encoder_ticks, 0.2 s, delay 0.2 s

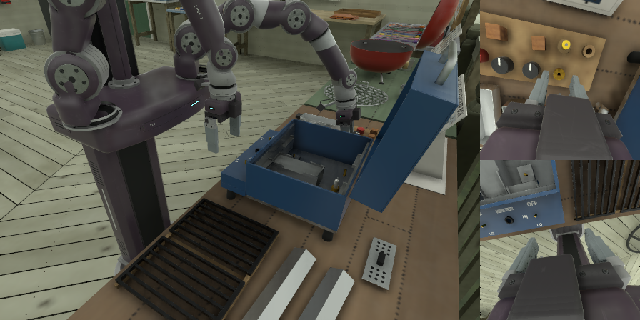R joints -43 15 24 117 0 24 43, 286 24 207, 0 0 -100, 0 -100 0, 94. L joints 35 63 17 61 19 27 -51, 530 475 62, 26 0 -96, 0 -100 0, 44. Torso joints 725. Base. Camera 676 -523 594, -44 70 -56, 85 53 0
1556,2217,2319,3384,2048,2321,2540,94,2443,2770,2245,2742,2269,2353,1463,44,725,0,0,2048

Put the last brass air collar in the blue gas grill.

1556,2217,2319,3384,2048,2321,2540,94,2444,2822,2244,2704,2278,2342,1453,44,725,0,0,2048
